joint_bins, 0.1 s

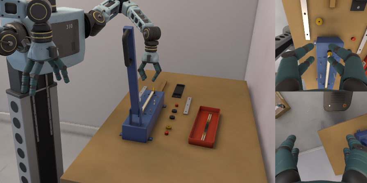R joints -3 120 24 132 -55 84 137, 329 -262 305, 0 0 -100, 0 100 0, 112, tips 19 -66 131, 19 66 131, -19 66 131, -19 -66 131. L joints 42 114 -60 134 -84 64 43, 297 393 134, 3 -6 -100, 94 33 0, 32, tips 19 24 131, 19 -24 131, -19 -25 131, -19 25 131. Torso joints 708. Base. Camera 1035 -813 640, -51 77 -38, 82 57 3

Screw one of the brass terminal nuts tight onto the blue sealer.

128 128 128 128 128 128 128 255 128 128 128 128 128 128 128 128 128 128 128 128 123 125 118 122 122 116 123 73 128 128 128 128 128 128 128 128 128 128 128 128 128 128 128 128
